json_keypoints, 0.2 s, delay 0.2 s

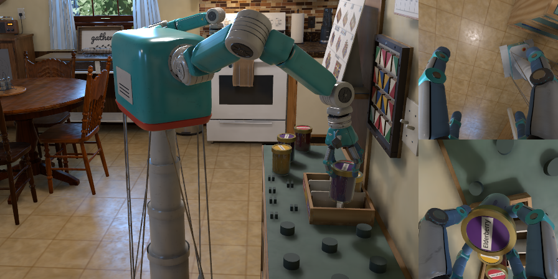R 303 -652 184, 12 -12 -99, 3 99 -12, 63, tips 0 -40 123, 38 0 122, 0 37 122, -39 0 122. L 390 340 319, 0 0 -100, 53 -85 0, 126, tips 0 73 123, 73 0 123, 0 -73 123, -73 0 123. Base. Camera -527 -1585 687, 39 86 -32, 91 -42 -2
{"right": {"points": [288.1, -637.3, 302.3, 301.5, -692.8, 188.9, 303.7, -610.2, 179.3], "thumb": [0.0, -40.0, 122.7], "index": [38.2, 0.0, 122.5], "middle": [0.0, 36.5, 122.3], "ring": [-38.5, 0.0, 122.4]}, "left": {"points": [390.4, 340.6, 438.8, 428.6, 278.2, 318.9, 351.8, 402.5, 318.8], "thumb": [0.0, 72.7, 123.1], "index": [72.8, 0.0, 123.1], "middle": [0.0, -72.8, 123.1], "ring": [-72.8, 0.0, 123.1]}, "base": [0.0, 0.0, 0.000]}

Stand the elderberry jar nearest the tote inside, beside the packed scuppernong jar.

{"right": {"points": [345.3, -618.6, 298.8, 369.9, -661.7, 184.4, 354.7, -595.7, 176.5], "thumb": [0.0, -16.3, 115.3], "index": [6.3, -3.0, 111.5], "middle": [-1.0, 6.5, 111.3], "ring": [-6.5, -3.0, 110.4]}, "left": {"points": [390.3, 341.1, 438.8, 428.4, 278.6, 318.8, 351.6, 402.9, 318.7]}, "base": [0.0, -0.1, 0.000]}
